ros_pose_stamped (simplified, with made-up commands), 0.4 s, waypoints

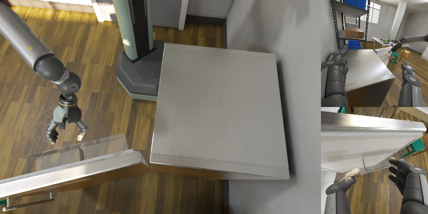R 429 -674 837, 35 -57 -74, -55 -77 33, 69, tips 0 -44 145, 23 42 146, 0 43 147, -23 43 147. L 426 175 1108, 39 -92 -7, -91 -40 9, 126, tips 0 76 145, 23 -74 147, 0 -74 147, -23 -74 147. Camera 767 -489 1583, -27 23 -94, 61 79 1
right_pose: {position: {x: 0.4289, y: -0.6735, z: 0.8373}, orientation: {x: 0.905, y: -0.231, z: 0.256, w: 0.250}}
right_gripper: {position: 0.0688}
right_thumb: {thumb_x: 0.0000, thumb_y: -0.0440, thumb_z: 0.1451}
right_index: {index_x: 0.0230, index_y: 0.0424, index_z: 0.1462}
right_middle: {middle_x: 0.0000, middle_y: 0.0425, middle_z: 0.1465}
right_ring: {ring_x: -0.0230, ring_y: 0.0425, ring_z: 0.1467}
left_pose: {position: {x: 0.4265, y: 0.1752, z: 1.1082}, orientation: {x: 0.630, y: -0.374, z: 0.551, w: 0.400}}
left_gripper: {position: 0.1261}
left_thumb: {thumb_x: 0.0000, thumb_y: 0.0757, thumb_z: 0.1449}
left_index: {index_x: 0.0230, index_y: -0.0741, index_z: 0.1465}
left_middle: {middle_x: 0.0000, middle_y: -0.0741, middle_z: 0.1465}
left_ring: {ring_x: -0.0230, ring_y: -0.0741, ring_z: 0.1465}

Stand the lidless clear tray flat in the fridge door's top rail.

right_pose: {position: {x: 0.4264, y: -0.6725, z: 0.8394}, orientation: {x: 0.905, y: -0.232, z: 0.255, w: 0.250}}
right_gripper: {position: 0.0699}
right_thumb: {thumb_x: 0.0000, thumb_y: -0.0445, thumb_z: 0.1451}
right_index: {index_x: 0.0230, index_y: 0.0428, index_z: 0.1462}
right_middle: {middle_x: 0.0000, middle_y: 0.0435, middle_z: 0.1465}
right_ring: {ring_x: -0.0230, ring_y: 0.0426, ring_z: 0.1467}
left_pose: {position: {x: 0.4269, y: 0.1750, z: 1.1081}, orientation: {x: 0.630, y: -0.374, z: 0.551, w: 0.400}}
